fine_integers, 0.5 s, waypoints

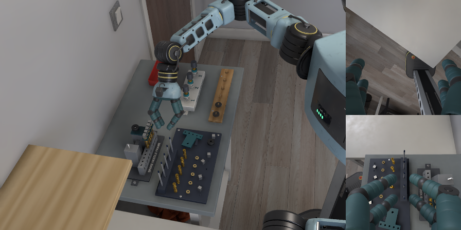R 466 -318 192, 33 47 -82, 82 -57 0, 18, tips 19 -17 131, 19 17 131, -19 17 131, -19 -17 131. L 442 260 286, 0 0 -100, 0 -100 0, 112, tips 19 66 131, 19 -66 131, -19 -66 131, -19 66 131. Base. Camera 628 460 1072, -16 -66 -73, -93 35 -11
46580,-31797,19243,-24425,-12760,-7675,1769,1857,-1694,13087,1857,1695,13125,-1857,1693,13125,-1857,-1693,13125,44168,25953,28563,31413,16,-19,11170,1857,6610,13105,1857,-6608,13104,-1857,-6608,13104,-1857,6613,13101,0,0,0

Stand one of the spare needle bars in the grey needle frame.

46408,-32052,11416,-24425,-12758,-7666,1824,1857,-1707,13032,1857,1649,13113,-1857,1649,13113,-1857,-1649,13112,44254,25975,28520,31407,22,-14,11170,1857,6610,13105,1857,-6608,13104,-1857,-6608,13104,-1857,6613,13102,-15,4,-2
